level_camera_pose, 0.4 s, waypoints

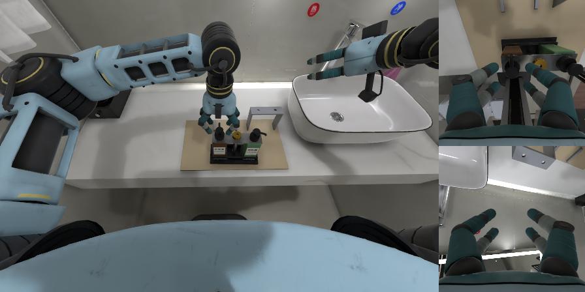R 279 233 384, -25 64 72, -94 1 -33, 49, tips 19 -33 131, 19 32 131, -19 33 131, -19 -32 131. L -1 362 281, -1 100 0, 100 1 -7, 41, tips 19 29 131, 19 -28 131, -19 -28 131, -19 29 131. Camera 564, 0 86 50, 100 0 0
R570558346475564572406501467049t500500500i500500500m500500500r500500500 L500590320499600500600501493041t500500500i500500500m500500500r500500500

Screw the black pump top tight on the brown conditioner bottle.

R570558346475564572406501467050t500499500 L500590320499600500558500581041t500501500
